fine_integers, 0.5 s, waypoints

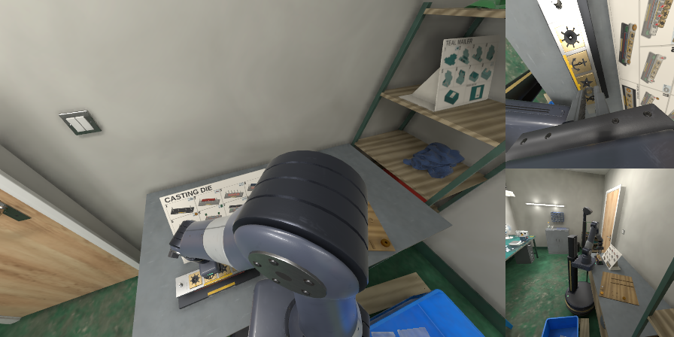R 178 309 145, 8 -14 -99, 87 49 0, 18. Base. Head 9 45. Camera 20 167 765, 70 11 -71, 16 -99 0
17813,30907,14516,15201,25855,-1160,1807,0,0,0,1558,7846

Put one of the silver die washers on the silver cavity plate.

10710,42315,14116,15256,25722,-1360,1547,-19,-1,4,1568,7845
